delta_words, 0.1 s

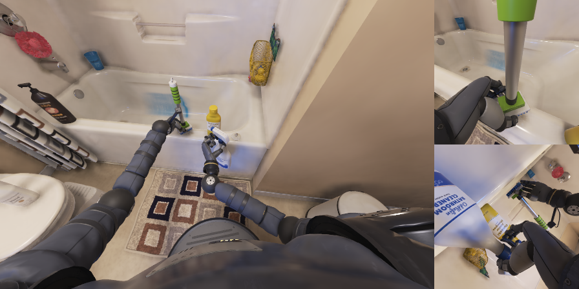R 12 540 421, 60 -10 79, -79 8 61, 45, tips 15 18 124, 25 76 125, 8 81 125, -10 43 56, -22 42 51. L -196 610 561, 46 83 30, 59 -3 -81, 48, tips 16 -14 125, 21 -78 125, 4 -77 126, -12 -77 121, -28 -89 109. Base. Head -10 54. Camera 1138, 0 81 59, 100 0 0

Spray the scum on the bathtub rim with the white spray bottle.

R up 1 near 1 tipaway 0 close 15t496525493i498486497m499485497r500500499l501499500 L down 11 near 1 tipaway 0 close 15t502464490i500522495m500510498r500502500l500500500 B500500500
